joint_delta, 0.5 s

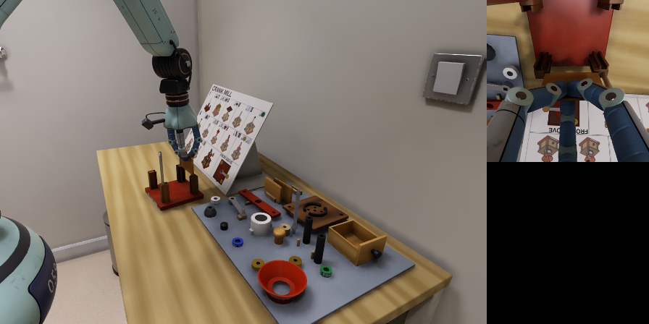R joints -32 32 107 -8 32 -29, 426 264 121, 9 2 -100, 39 92 5, 1, tips 0 -7 146, 6 2 146, -11 6 147. Torso joints 317. Base. Camera 210 -494 428, 43 81 -39, 89 -46 3

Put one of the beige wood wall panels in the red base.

R501507500499493501505t500514492i481490487m521488486 B500500500
